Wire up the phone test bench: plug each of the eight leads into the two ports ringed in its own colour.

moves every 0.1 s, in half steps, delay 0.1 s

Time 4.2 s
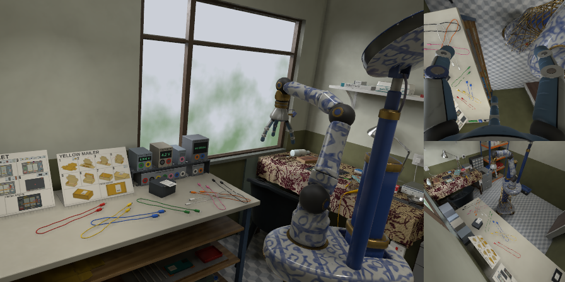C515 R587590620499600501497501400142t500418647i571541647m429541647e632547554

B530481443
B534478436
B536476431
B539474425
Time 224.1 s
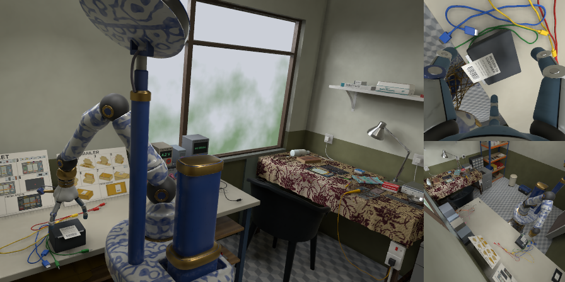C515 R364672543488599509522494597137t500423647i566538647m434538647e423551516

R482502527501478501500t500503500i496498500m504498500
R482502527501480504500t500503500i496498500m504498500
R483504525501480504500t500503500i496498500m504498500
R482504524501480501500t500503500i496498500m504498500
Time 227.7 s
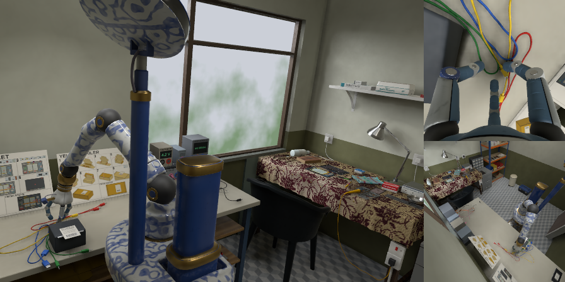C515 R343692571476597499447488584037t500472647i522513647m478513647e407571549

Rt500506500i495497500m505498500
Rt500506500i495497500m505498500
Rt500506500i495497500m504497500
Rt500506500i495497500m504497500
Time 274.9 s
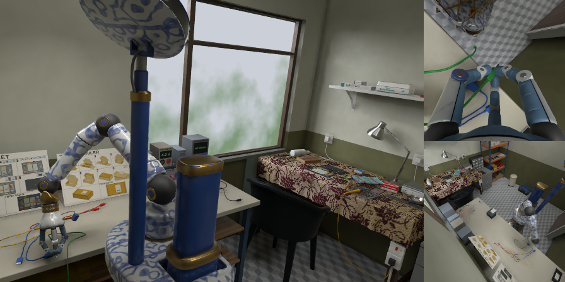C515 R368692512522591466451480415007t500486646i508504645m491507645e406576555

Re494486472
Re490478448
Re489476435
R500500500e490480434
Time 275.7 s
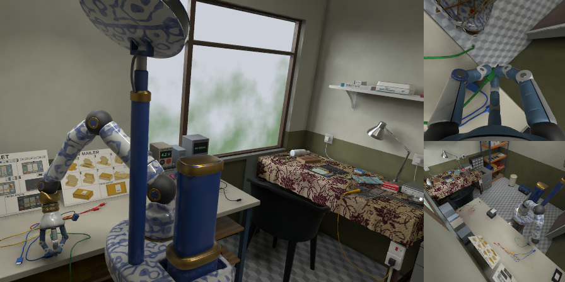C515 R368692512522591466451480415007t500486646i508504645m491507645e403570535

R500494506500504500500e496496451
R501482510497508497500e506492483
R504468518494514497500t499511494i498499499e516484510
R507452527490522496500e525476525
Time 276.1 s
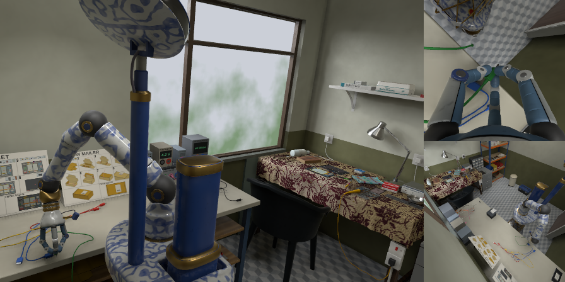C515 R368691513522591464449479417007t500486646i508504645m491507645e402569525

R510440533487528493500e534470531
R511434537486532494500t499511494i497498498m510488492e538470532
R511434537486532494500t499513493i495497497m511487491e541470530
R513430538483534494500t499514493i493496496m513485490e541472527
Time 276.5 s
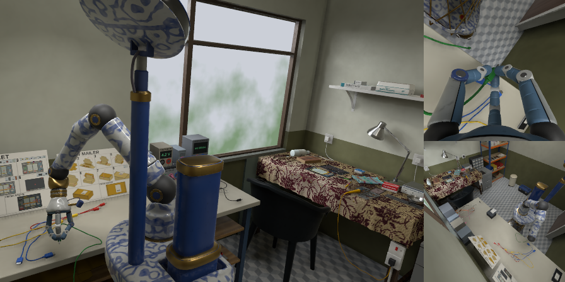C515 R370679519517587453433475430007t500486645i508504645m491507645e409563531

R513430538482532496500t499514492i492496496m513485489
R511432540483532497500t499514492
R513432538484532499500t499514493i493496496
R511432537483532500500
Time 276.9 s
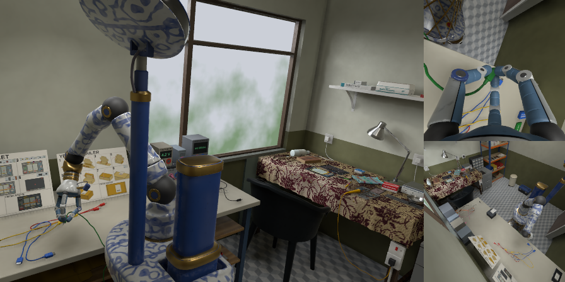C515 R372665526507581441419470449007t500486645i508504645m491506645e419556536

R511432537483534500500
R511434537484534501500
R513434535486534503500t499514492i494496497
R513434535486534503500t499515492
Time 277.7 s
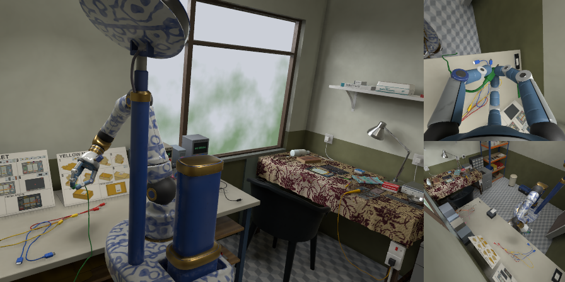C515 R377635542469566431408462505007t500486646i508504645m491506645e440546537

R510442530493534504500t499515492m514485488
R510444530493536504500t499515492
R511446531493536504500t499514492m513485489
R511444528494534506500t499514492i496497497
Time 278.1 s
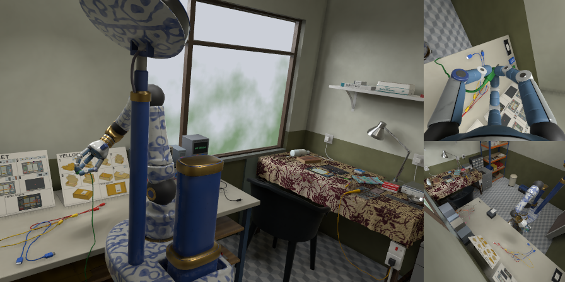C515 R379622549449561439414460531007t500486646i508504645m491506645e452542532

R511444528494534506500t499514492
R511444528494536506500t499514492
R510444530496536507500t499514493i496497498
R511444528497536506500t499514493
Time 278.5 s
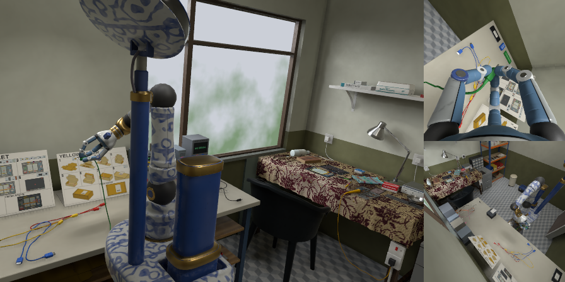C515 R381610556432556452427458555007t500486645i508504645m491506645e463540525

R511444528497536506500t499510495i499499500m508489493
R511442528497536508500t499510495m509488493
R509444528497534508500t499511494e552508465
R509444528499534507500t499512494i498499499m510488492e554510466
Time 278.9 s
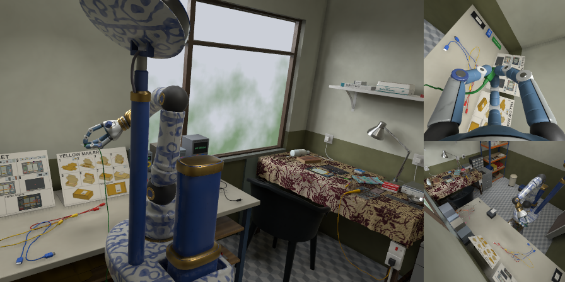C515 R383597563419551471447457573007t500486646i508504645m491506645e474541515

R510444530499536507500t499513493i496498498m511487490
R510446530499536507500t499514492i494497497m513485489
R511446531500536506500t499515492i494496497m514485489
R513446533501536507500t499515492
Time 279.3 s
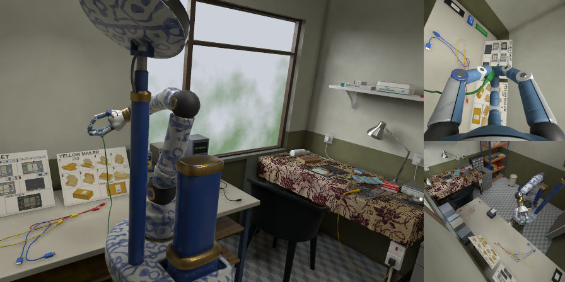C515 R385585570412546493470456585007t500486646i508504645m491506645e484543508

R511446534501536507500t499514493m513485489
R510446535500538506500
R510448535501538504500
R513448535503536506500t499515492i495497497
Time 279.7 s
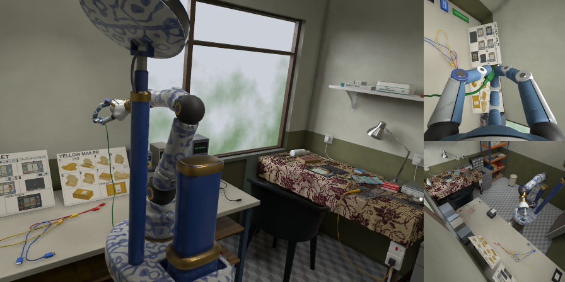C515 R387573578411542517496455589007t500486646i508504645m491506645e488545500

R513448538503536506500
R513450538501536504500t499515492i496497497
R513450538503536503500t499514492
R511448540504538504500t499514492
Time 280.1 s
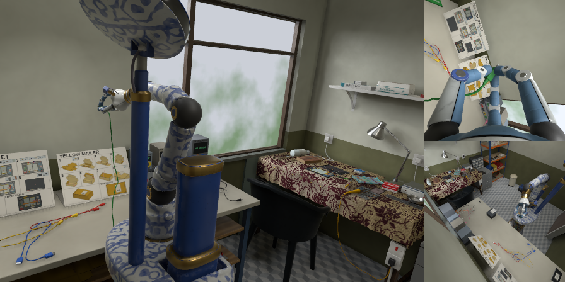C515 R390563585416539538518454587007t500486646i508504645m491506645e485547493

R510450538504536504500t499514493i496497498
R510454535503532503500t499514493
R509462528503526503500t499514493
R506474520503520503500t499515492i496498498m513484488
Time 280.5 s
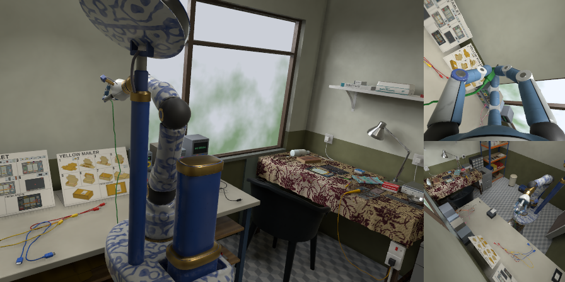C515 R393551595430535562544453576007t500486646i508504645m491506645e476547488

R506484511501512501500t499515492
Rt499514492m513484489
Rt499514492m512485489
Rt499514492i497498498
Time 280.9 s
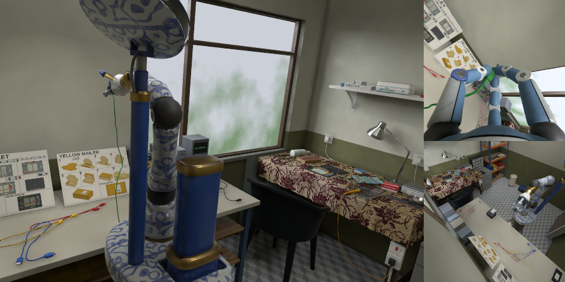C515 R394547598436534569552453571007t500486646i508504645m491506645e471547486

Rt499514492
Rt499514492
Rt499514493
Rt499514493
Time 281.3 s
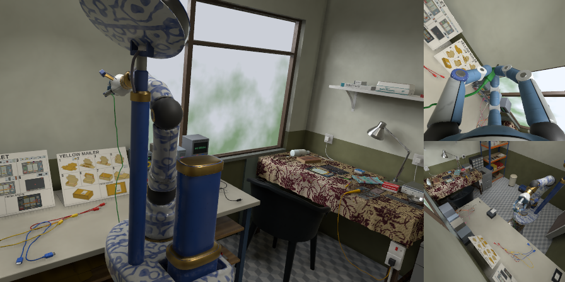C515 R394547598436534569552452571007t500486645i508504645m491506645e471547486

Rt499514493i497498499
Rt499514493m512484489
R497494506499502501500t499515492
R493486516t499515492m513484489
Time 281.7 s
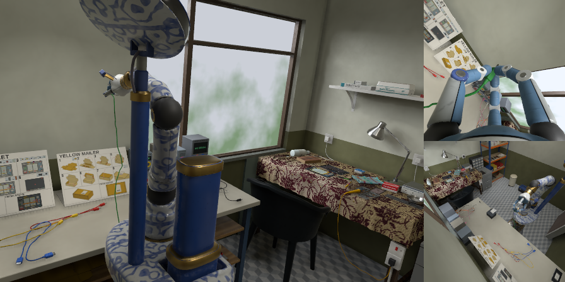C515 R394547598436534569551452571007t500486646i508504645m491506645e471547486

R489478525499502499500t499515492m512484489
R486472534499504499500t499512494i498499499m510487492
R484472538499504499500t499510495i499500499m508489493
R484476541t499511495
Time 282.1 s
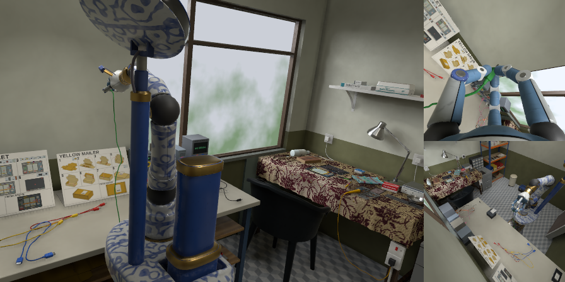C515 R392543603438535570553453571007t500486646i508504645m491506645e468545491

R483482545500502500500t499513494i498499499m510487492
R483490551500504500500t499514493i496497498m512486490
R482496552500504500500t499515492i494496497m513485489
R482500552500504500500t499513493i497498499m511486491
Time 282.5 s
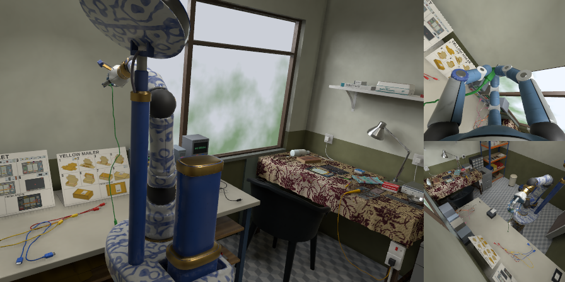C515 R388539613439536571554454570007t500486646i508504645m491506645e464542501

R483500554500504500500t499510495i499500500m509488493
R483502554t499511495
R483504554500502500500t499511494
R483502554500502500500t499511494
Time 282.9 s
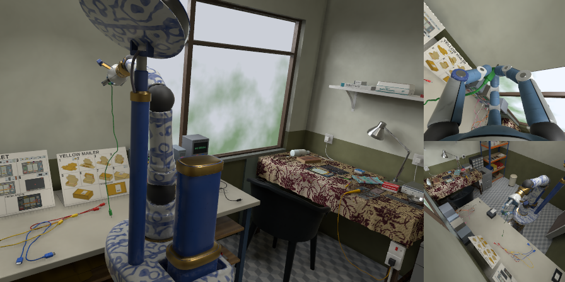C515 R385539623441537572556454569007t500486646i508504645m491506645e461540513

R485502547500504500500
R487502535
R492500520
R497498508500500500500
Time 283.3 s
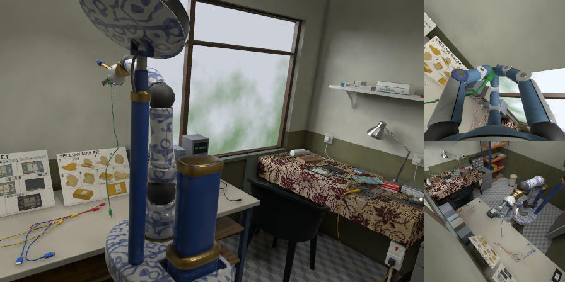C515 R381540634443537573557454568007t500486646i508504645m490506645e460540525

hold
hold
hold
hold
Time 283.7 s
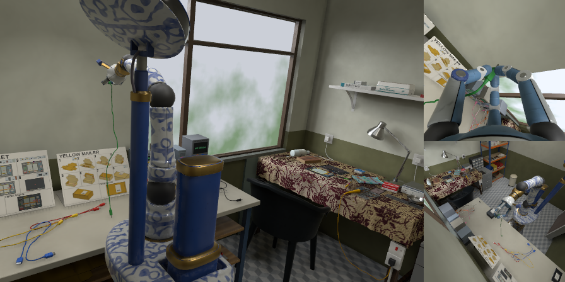C515 R381540636443537573557454568007t500486646i508504645m490506645e460540526

hold
hold
R511502489
R523502477
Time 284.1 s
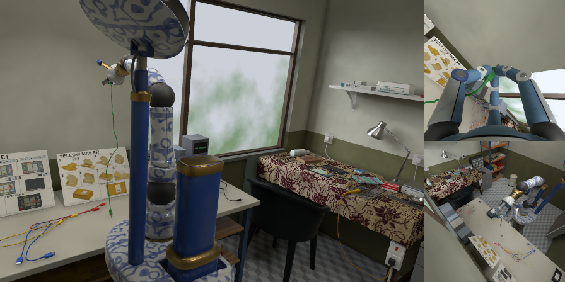C515 R381540636443537573557454568007t500486646i508504645m490506645e460540526

R530500470499500499500
R534502469
R535504467t499512494i499499499m510488492
R535504465499500499500t499511494
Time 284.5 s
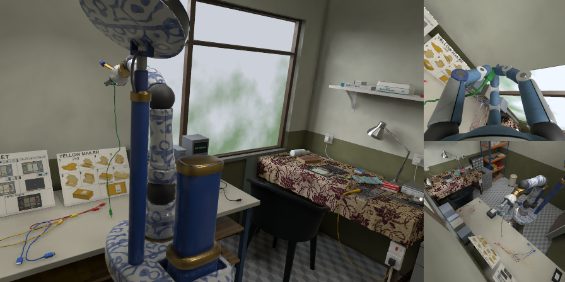C515 R386540631443538573557454568007t500486646i508504645m490506645e461540517

R534504466t499511494e499504453
R535504467497500497500t499512494i497498499m511487491e497506455
R537506469t499511494i499499499m509488492
R535508470t499512494i497498499m511487491
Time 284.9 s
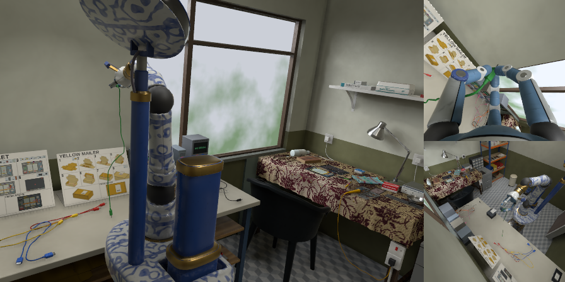C515 R394542622444539573556454569007t500486646i508504645m491506645e461541506

R535516473496500499500t499511494i499499499m509488492
R534524474t499512494m510487492
R531540483497500497500t499512494
R528554491496500496500t499511495m509488493
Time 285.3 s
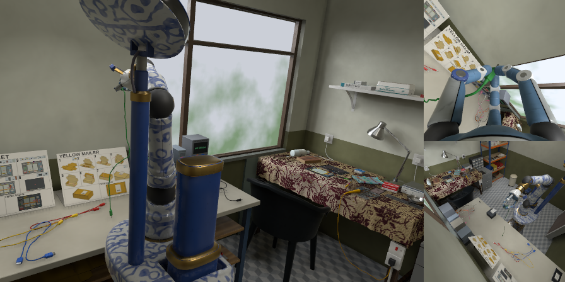C515 R401544617444540572556455569007t500486646i508504645m491506645e463543498

R524562501496500496500t499512494m510487492
R520566506496500496500t499511494m509488492
R518568510496500496500t499511494
R517566514496500496500t499511494
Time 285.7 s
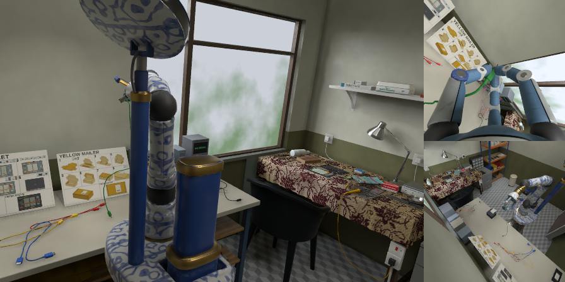C515 R407558616445544571555455570007t500486646i509504645m491506645e466543495

R516568518494500497500t499511495
R516570521494500497500t499511495
R516578530t499511495
R517588537496502496500t499511494
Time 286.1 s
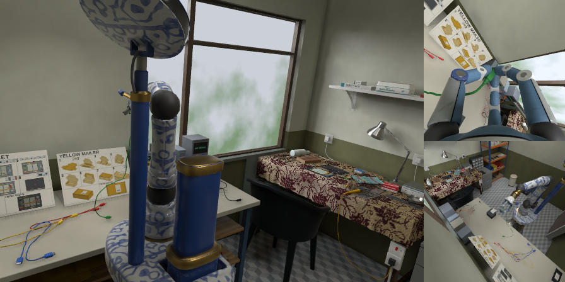C515 R410571619445547569554456572007t500486646i509504645m491506645e468543499

R518594544496502496500
R518592547496500496500t499512494i498499500m510488492
R517592548496500496500t499511495i498500500m509488493
R516592549496500496500t499511495
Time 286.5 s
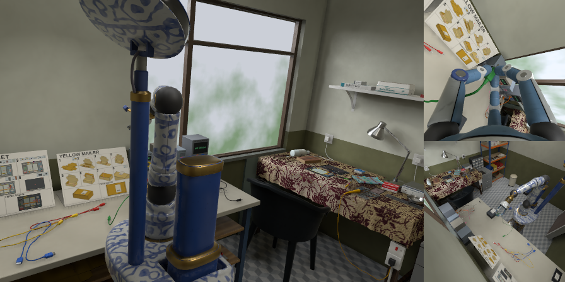C515 R414590628447550568553457573007t500486646i509504645m491506645e469541511

R517592548t499513493i497499498m510487491
R517590548497500497500t499514493i495497498m512486490
R517590548497502497500t499515492i494496497m514485489
R516590547497502497500t499515492
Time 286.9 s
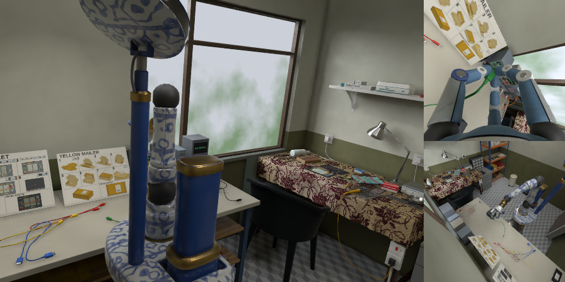C515 R417610638448553566552458575007t500486646i508504645m491506645e464541528

R514580542497500497500t499514492
R514568537497500497500t499514493i495497497m513485489
R510550527t499514493
R506532517499500499500t499510495i499500499m508488493
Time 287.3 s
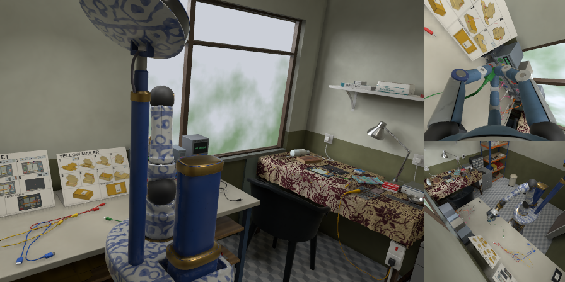C515 R421631649449557565551459576006t500486646i508504645m491506645e458545545

R501514507t499510495
R501504501t499511494
Rt499511494m509488492
hold
